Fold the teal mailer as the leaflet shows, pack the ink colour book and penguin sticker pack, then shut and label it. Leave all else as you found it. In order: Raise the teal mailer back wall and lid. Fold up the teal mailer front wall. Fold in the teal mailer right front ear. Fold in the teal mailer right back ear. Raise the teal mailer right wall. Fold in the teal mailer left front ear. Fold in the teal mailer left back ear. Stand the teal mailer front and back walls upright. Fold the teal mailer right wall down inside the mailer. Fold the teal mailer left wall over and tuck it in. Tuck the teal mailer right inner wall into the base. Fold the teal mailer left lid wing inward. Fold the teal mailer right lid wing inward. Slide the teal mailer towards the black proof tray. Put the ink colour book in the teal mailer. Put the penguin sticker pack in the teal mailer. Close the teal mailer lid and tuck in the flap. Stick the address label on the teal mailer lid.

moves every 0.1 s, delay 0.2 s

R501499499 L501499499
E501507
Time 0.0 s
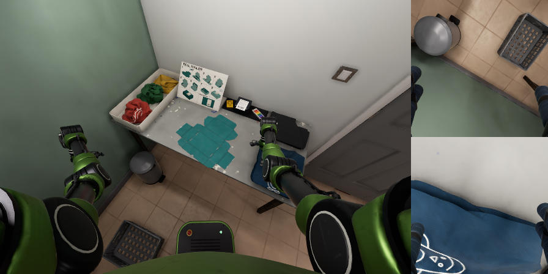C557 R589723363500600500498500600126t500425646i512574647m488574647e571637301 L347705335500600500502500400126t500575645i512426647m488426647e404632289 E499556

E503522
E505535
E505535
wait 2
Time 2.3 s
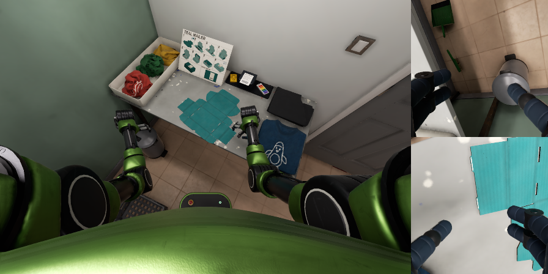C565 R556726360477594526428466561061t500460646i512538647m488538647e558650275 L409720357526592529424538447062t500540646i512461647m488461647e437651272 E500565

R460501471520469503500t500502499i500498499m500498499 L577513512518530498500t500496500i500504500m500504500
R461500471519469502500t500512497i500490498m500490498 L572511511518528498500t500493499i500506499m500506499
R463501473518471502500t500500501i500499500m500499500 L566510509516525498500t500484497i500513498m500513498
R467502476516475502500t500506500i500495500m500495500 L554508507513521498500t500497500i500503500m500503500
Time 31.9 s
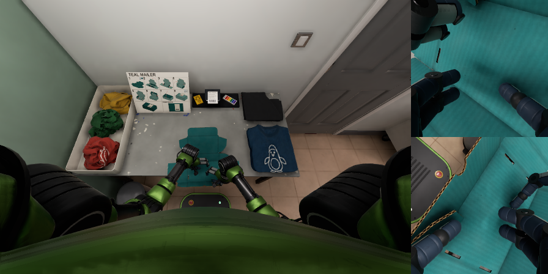C565 R513739294450586513441455568043t500470645i512530646m488530646e568653227 L498747313552585503419551471044t500531646i512470647m488470647e447655247 E500565

R520468513t500499501
R517480513501498501500
R514491515503496503500
R513502523508489506500
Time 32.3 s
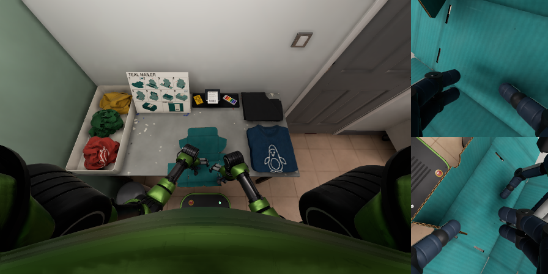C565 R519729297450585513442455568044t500469645i512530646m488530646e566652224 L498747313553585503419551471044t500531646i512470647m488470647e447655247 E500565

R515509532512483509500
R523513542517476511500
R531513549520472512500
R536513553523470513500 Lt500521500
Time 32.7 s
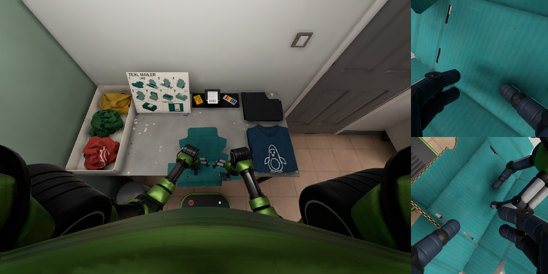C565 R523727304443581513438447558045t500468646i512530646m488530646e562653225 L498747313553585503419551471044t500531646i512470647m488470647e447655247 E500565

R537514555524470513500
R534514553523471513500
R529514549521474512500
R519514538517478511500 Lt500521501
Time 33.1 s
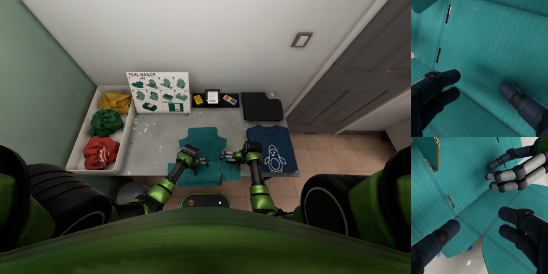C565 R534732321427567510435426520045t500468646i512530646m488530646e557655238 L498747313553585503419551471045t500532645i512470647m488470647e447655247 E500565

R509515526513482510500
R499516512509487508500
R492516502506491506500
R486512494502496504500
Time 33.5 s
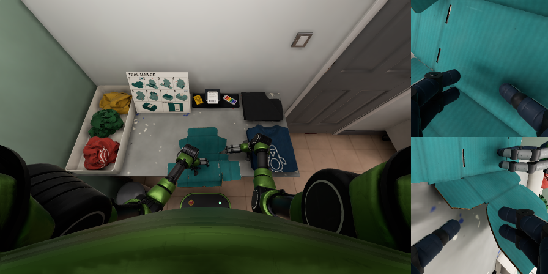C565 R542737335416554501446417486045t500468646i512530646m488530646e560654257 L498747313552585503419551471045t500532645i512470647m488470647e447655246 E500565

R482508490499499501500
R483502491
R486500493498502498500
R492498496 Lt500521502
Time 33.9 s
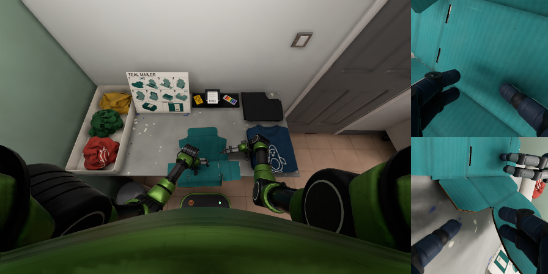C565 R538741335413549496453414479045t500468646i512530646m488530646e561654261 L498747313552585503419551471045t500532645i512470647m488470647e447655246 E500565

hold
hold
hold
hold
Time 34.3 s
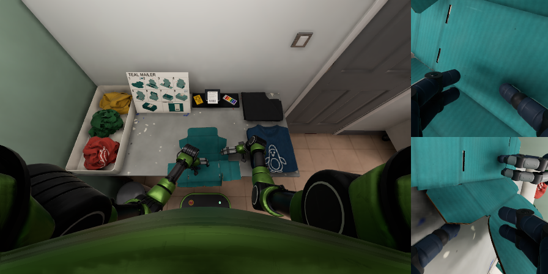C565 R535741333414550497451415481045t500468646i512530646m488530646e560654259 L498747313553585503419551471045t500532645i512470647m488470647e447655246 E500565

hold
R499500499
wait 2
R496489486494500498500
R491480474487500496500
R486475468485500495500
R481478472487500495500t500500499
